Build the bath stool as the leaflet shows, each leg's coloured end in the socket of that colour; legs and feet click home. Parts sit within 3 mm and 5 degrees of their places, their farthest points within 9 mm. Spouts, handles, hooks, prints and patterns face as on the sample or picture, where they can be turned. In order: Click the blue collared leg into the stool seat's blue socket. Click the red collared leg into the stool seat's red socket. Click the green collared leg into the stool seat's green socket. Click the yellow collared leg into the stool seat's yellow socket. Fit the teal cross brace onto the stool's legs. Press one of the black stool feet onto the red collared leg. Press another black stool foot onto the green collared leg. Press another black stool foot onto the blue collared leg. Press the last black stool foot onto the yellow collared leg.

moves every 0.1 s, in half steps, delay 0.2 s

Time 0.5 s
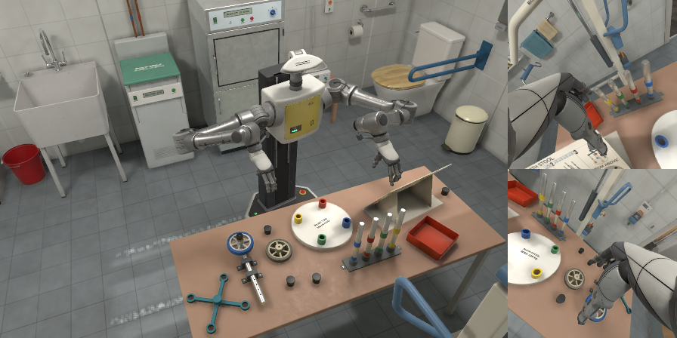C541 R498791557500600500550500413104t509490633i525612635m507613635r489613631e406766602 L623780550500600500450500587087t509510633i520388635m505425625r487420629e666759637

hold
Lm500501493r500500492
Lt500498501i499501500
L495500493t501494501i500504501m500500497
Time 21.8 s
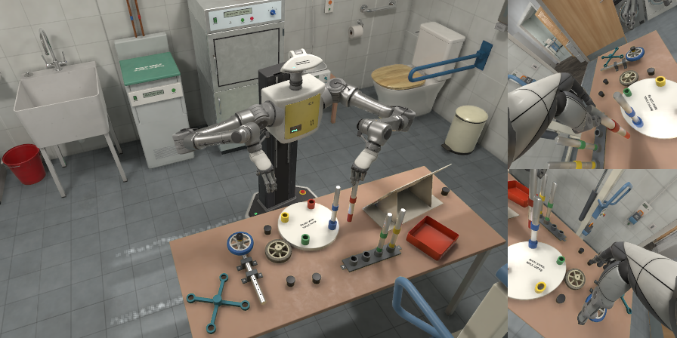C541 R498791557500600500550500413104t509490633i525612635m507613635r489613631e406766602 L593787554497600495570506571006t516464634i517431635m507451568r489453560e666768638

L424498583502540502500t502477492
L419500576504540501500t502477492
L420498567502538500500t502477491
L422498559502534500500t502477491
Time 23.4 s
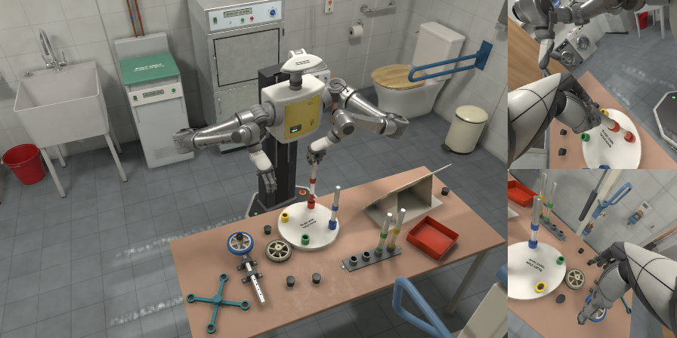C541 R498791557500600500550500413104t509490633i525612635m507613635r489613631e406766602 L555791587495600499598505518007t516464634i517431635m507451568r489453560e655772628

L501508504t502477491
L501516504t502477491
L501518504t502478492
L501514504t502478492
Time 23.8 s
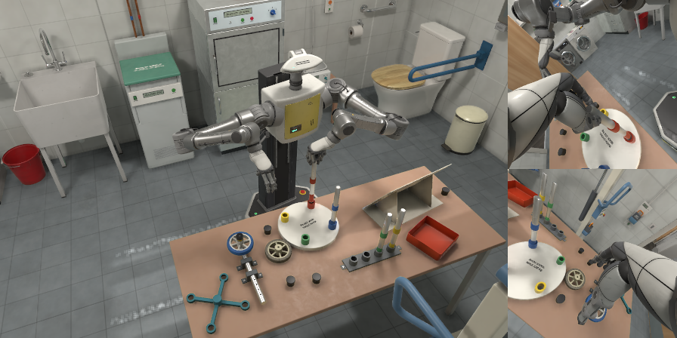C541 R498791557500600500550500413104t509490633i525612635m507613635r489613631e406766602 L555792587495600499598505518006t516464634i517431635m507451568r489453560e656774628

Lt502478491
Lt502478491
Lt502478492
L502500502t503473490i505528489
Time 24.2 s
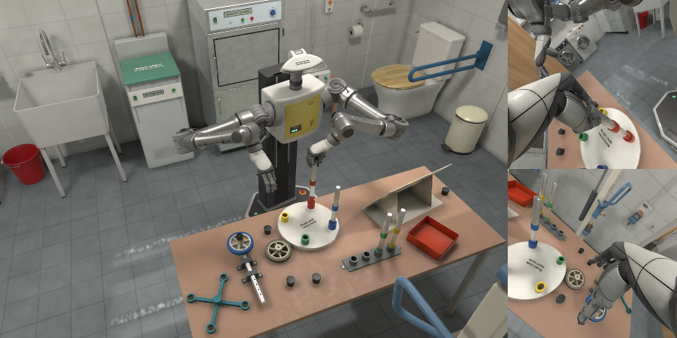C541 R498791557500600500550500413104t509490633i525612635m507613635r489613631e406766602 L555795587495600499598505518006t516464634i517431635m507451568r489453560e656775628

L503510504t504464483i507536482
L505522503t504463482i504537481
L505530505t504463482
L505532503t505462482
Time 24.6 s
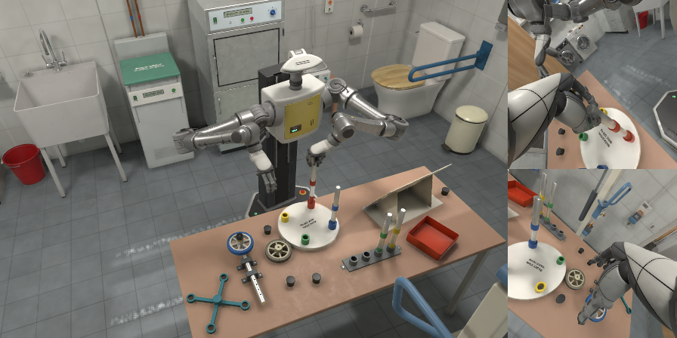C541 R498791557500600500550500413104t509490633i525612635m507613635r489613631e406766602 L556797587495600499598505518006t516464634i520432635m507451568r489453560e656777629

L503528504t505462482
L501520504t505462481
L501514504t505462482
L500516502t505463482
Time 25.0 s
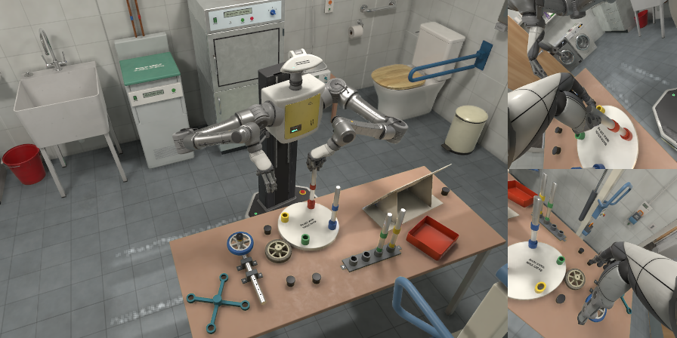C541 R498791557500600500550500413104t509490633i525612635m507613635r489613631e406766602 L556802587495600499598505518006t516464634i517432635m507451568r489453560e657780630

Lt505463482
Lt505463482
Lt505463482
Lt505463482
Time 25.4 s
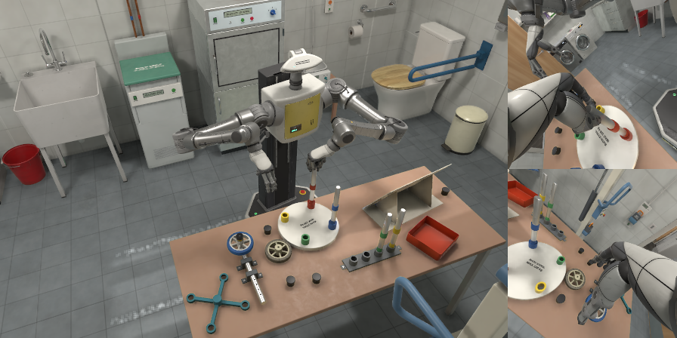C541 R498791557500600500550500413104t509490633i525612635m507613635r489613631e406766602 L556803587495600499598505518006t516464634i517432635m507451568r489453560e657781630

Lt503471488i504528488
L502506502t501490497i501510497
L500500502t500501500i499500500
L500494502i498499500
Lt500501500i499499500
hold
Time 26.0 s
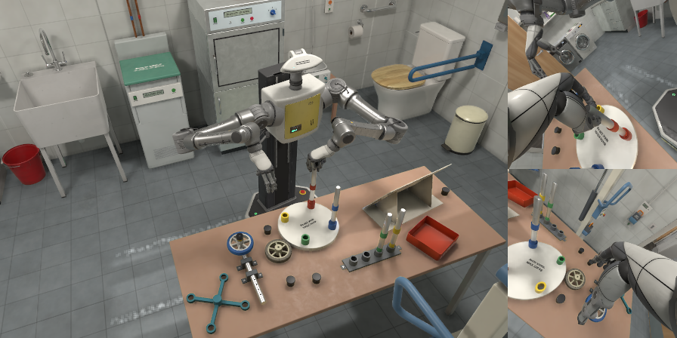C541 R498791557500600500550500413104t509490633i525612635m507613635r489613631e406766602 L556803587495600499598505518008t516466634i518431635m507451568r489453560e657781630

Lt500502500i500498500
Lt499508500i500493500m500501504r500501503
Lt498512500i499489500m500501506r500503506
Lm500500506r500503507
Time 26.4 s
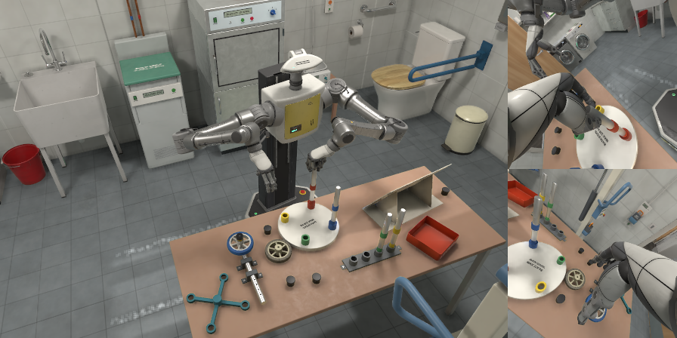C541 R498791557500600500550500413104t509490633i525612635m507613635r489613631e406766602 L556803587495600499598505518013t515469634i518427635m507452569r489454561e657780630

Li499496500m500500507r500502507
Li500501500m500500506
L500488502i500502500m500501505r500500503
L500470502
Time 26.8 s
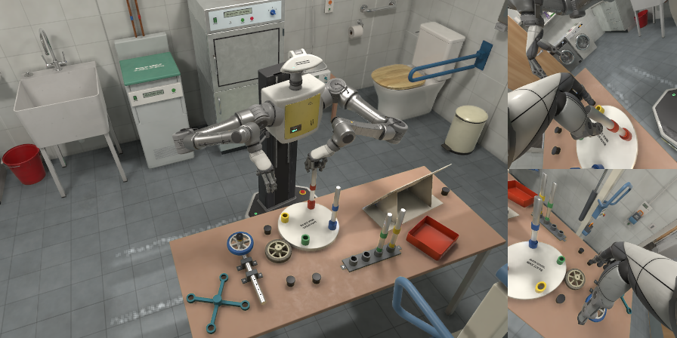C541 R498791557500600500550500413104t509490633i525612635m507613635r489613631e406766602 L556803587495600499598505518026t514478634i516419635m507453578r489457569e657780630

L502444502500498500500m500500501e501456492
L504420499500490500500r500500501
L520416483500480500500
L546438456500470500500
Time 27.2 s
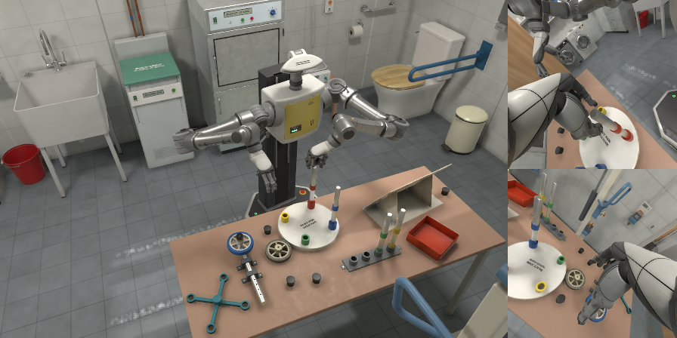C541 R498791557500600500550500413104t509490633i525612635m507613635r489613631e406766602 L557793586495600499598505521026t514479634i517420635m507453580r489457571e657773629

L568468432500464500500
L579488421500462500500
L582498416498460500500
L580500416498460500500
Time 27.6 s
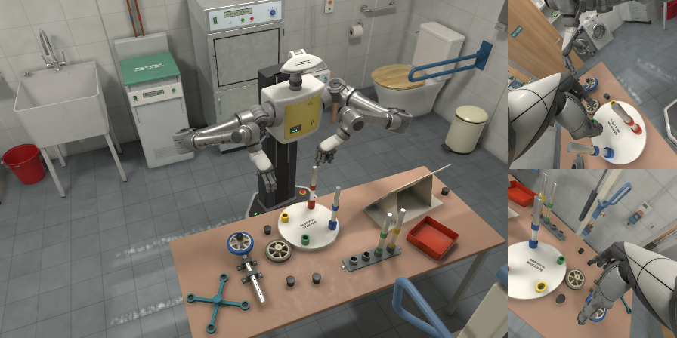C541 R498791557500600500550500413104t509490633i525612635m507613635r489613631e406766602 L568784574495600499590505543026t514479634i517420635m507453580r489457571e661766632

L580500416498460500500
L578500419498462498500
L580500416498460498500
L580500416498460498500
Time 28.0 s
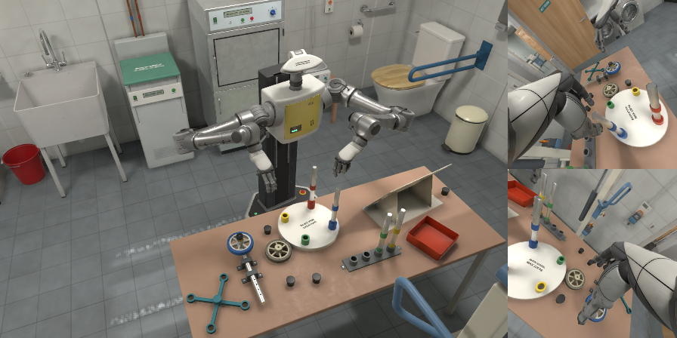C541 R498791557500600500550500413104t509490633i525612635m507613635r489613631e406766602 L585784557495600497575505566026t514479634i517420635m507453580r489457571e663766634

L580500416498460498500
L578500419498462498500
L578498417498462498500
L580500416498460498500
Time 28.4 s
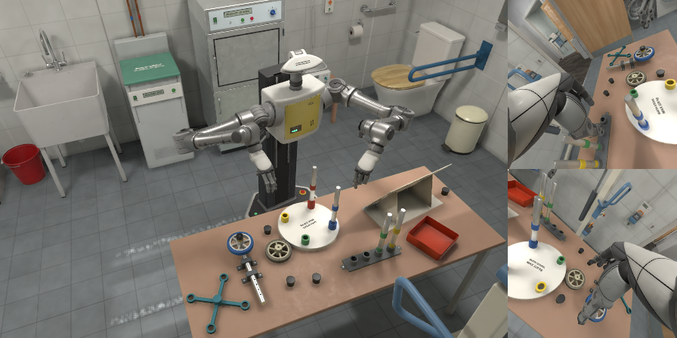C541 R498791557500600500550500413104t509490633i525612635m507613635r489613631e406766602 L601784539496600496554505584026t514479634i517420635m507453580r489457571e661764632

L580502416498460498500e470486474
L578506417498460498500e463484469
L570516428498466498500
L550534447498476498500
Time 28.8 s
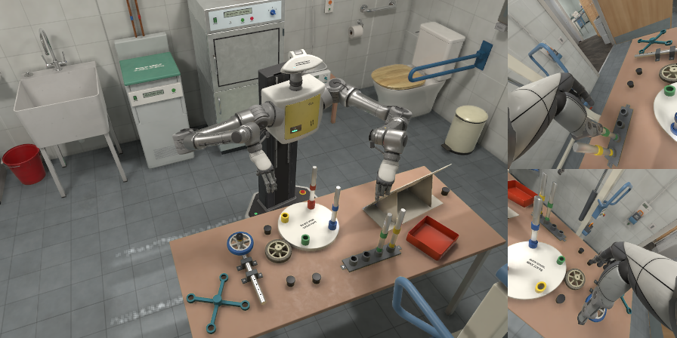C541 R498791557500600500550500413104t509490633i525612635m507613635r489613631e406766602 L617785522497600496530505595026t514479634i517420635m507453580r489457571e655761627

L531542469497486496500
L516538485
L504526497498498498500
L500516502
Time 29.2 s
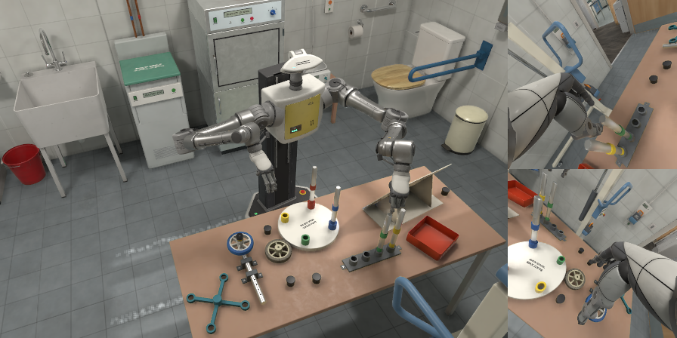C541 R498791557500600500550500413104t509490633i525612635m507613635r489613631e406766602 L625792513499600495518505598026t514479634i517420635m507453580r489457571e651764624

L501510504
hold
hold
hold
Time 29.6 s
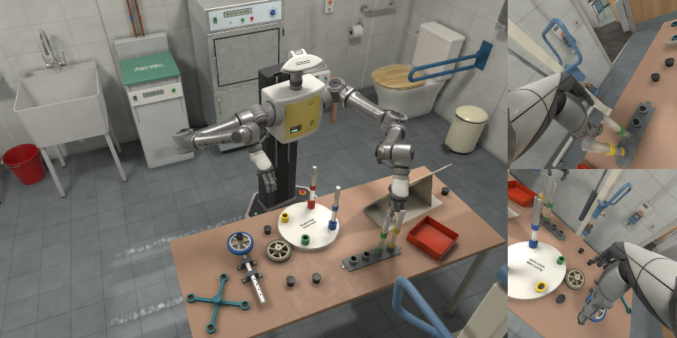C541 R498791557500600500550500413104t509490633i525612635m507613635r489613631e406766602 L625795513499600495518505598026t514479634i517420635m507453580r489457571e652765624

L499506504t500498500i499502500
L499518504t501495500i500505500
L499534504i500505500
L501540504t501496500i500505500
L501540504t501496500i500505500
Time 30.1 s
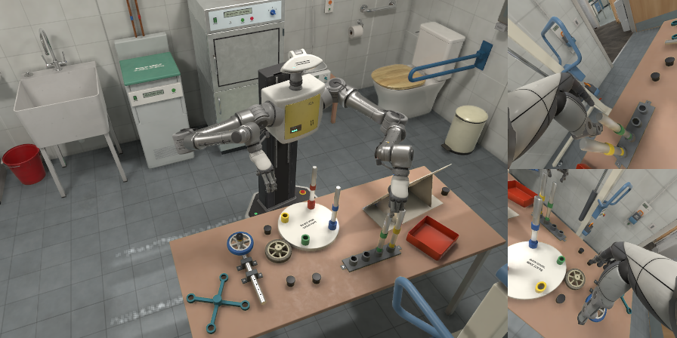C541 R498791557500600500550500413104t509490633i525612635m507613635r489613631e406766602 L625797513499600495518505598021t514476634i516423635m507453580r489457571e652768624

L501530504t501496500i500505500
L501520504t501496500i500505500
L501512504t501496500i500505500
Lt500496500i500506500
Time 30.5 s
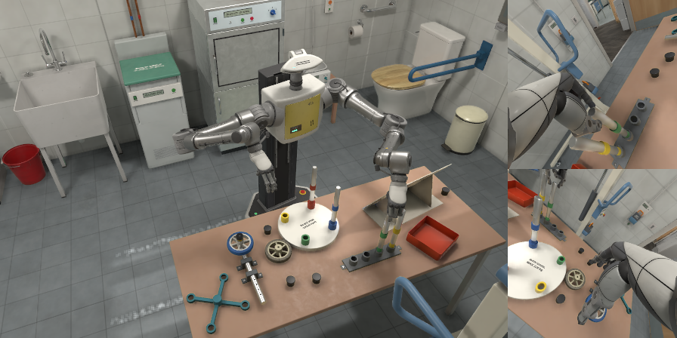C541 R498791557500600500550500413104t509490633i525612635m507613635r489613631e406766602 L625805513499600495518505598014t515471634i517429636m507453580r489457571e652772625

Lt501496500i501506500
Lt500496499i501506498
Lt501486496i502514495m500500497r500500497
Lt502477492i503521491
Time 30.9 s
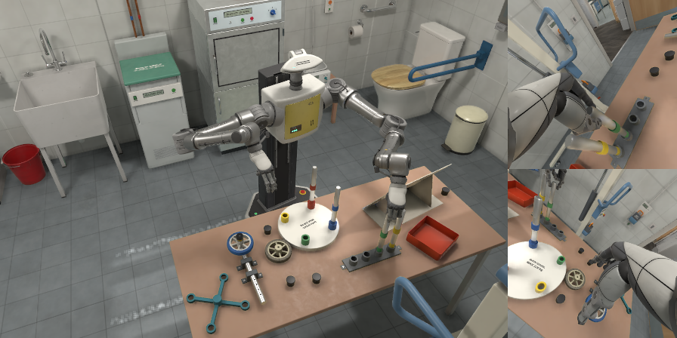C541 R498791557500600500550500413104t509490633i525612635m507613635r489613631e406766602 L624806513499600495518505598010t515469635i517433636m507453580r489457571e652773625

Lt503476491i504522491m500500496r500500497
Lt502475491i504523491m500500497r500500497
Lt502476492m500500497r500500497
Lt502476492m500500497r500500497
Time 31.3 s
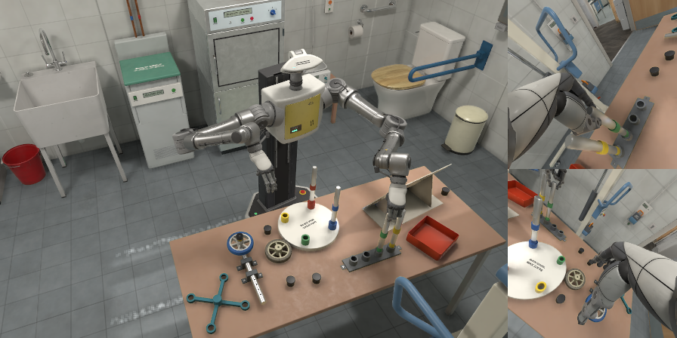C541 R498791557500600500550500413104t509490633i525612635m507613635r489613631e406766602 L625806513499600495518505598008t516467634i517434635m507453576r489457568e652773625

Lt502476492m500500497r500499497
L500494502t502476492m500500497r500499497
L500480502t502476492m500500497r500499497
L501462504t502476492m500500497
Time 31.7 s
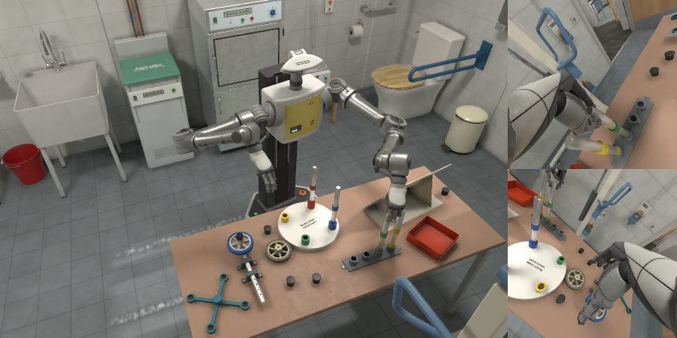C541 R498791557500600500550500413104t509490633i525612635m507613635r489613631e406766602 L625806513499600495518505598008t516468634i517434635m507452573r489456564e652772625

L501436504t502475492m500500497r500499498
L499418504t502476492m500499498e491450491
L495420505t502476492m500499498r500498499e491450491
L487440506t502476492e489460492
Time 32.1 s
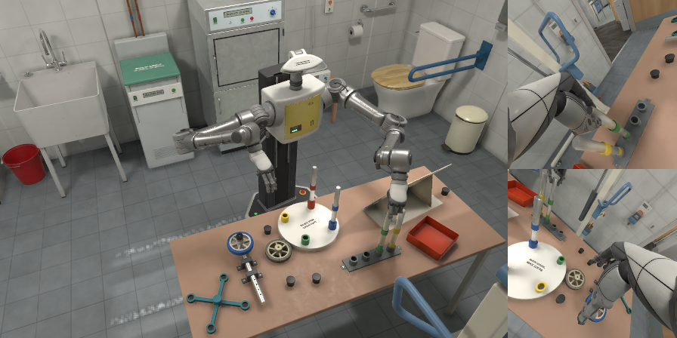C541 R498791557500600500550500413104t509490633i525612635m507613635r489613631e406766602 L625797513499600495518505598008t516467634i517434635m507452569r489455561e652766624

L475468508t502476492e489484494
L463486510t502476492e491494495
L448498514t502476492e489504492
L436494516t502476492
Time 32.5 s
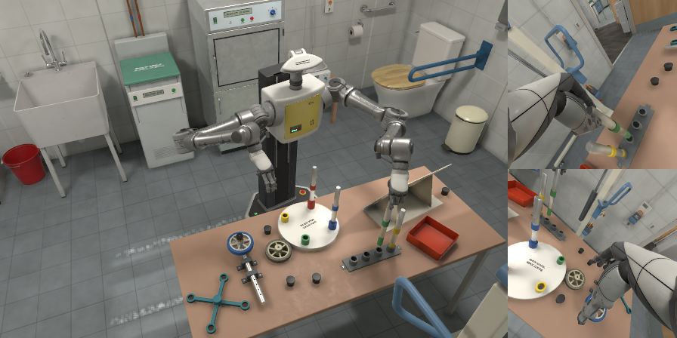C541 R498791557500600500550500413104t509490633i525612635m507613635r489613631e406767602 L621787514499600495518505598008t516467634i517434635m507451567r489453560e651761623

L420500519t502476492
L408498521t502476492
L396498523t502476492
L389498526t502476492
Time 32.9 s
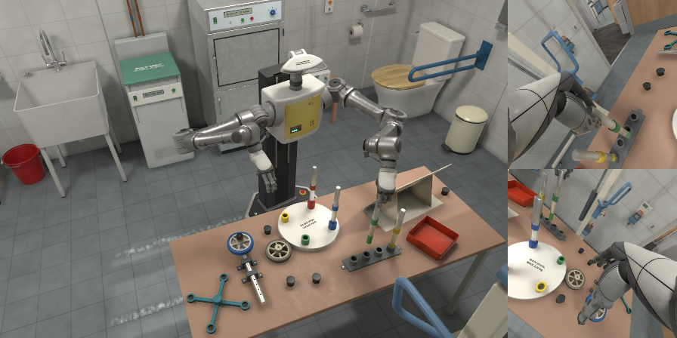C541 R498791557500600500550500413104t509490633i525612635m507613635r489613631e406766602 L607787517499600495518505598008t516467634i517434635m507451567r489453560e648762621

L383498527t502476492
L383496527t502476492e454494475
L383496527t502476492
L385498526t502476492
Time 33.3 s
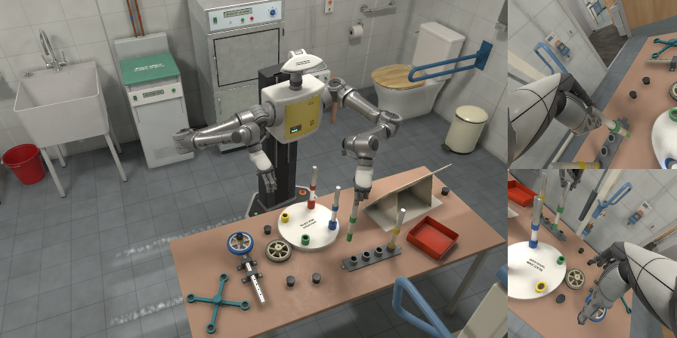C541 R498791557500600500550500413104t509490633i525612635m507613635r489613631e406766602 L584787521499600495518505598008t516467634i517434635m507451567r489453560e640762617

L392498523t502476492
L402500522t502476491
L414502520t502476491
L426506518t502476492
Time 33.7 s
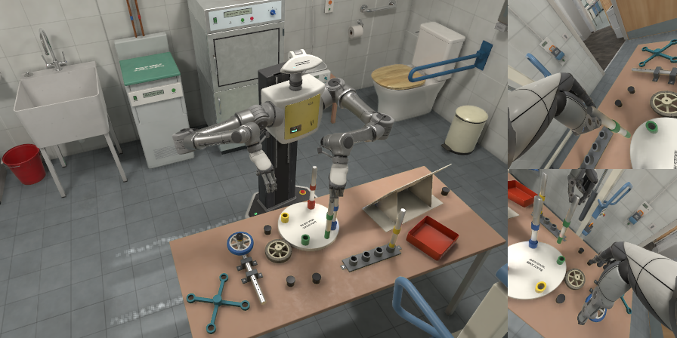C541 R498791557500600500550500413104t509490633i525612635m507613635r489613631e406766602 L561787525499600495518505598008t516467634i517434635m507451567r489453560e628761612

L442512515t502476492
L456514513t502476492
L471512511t502476492
L481508507t502476492
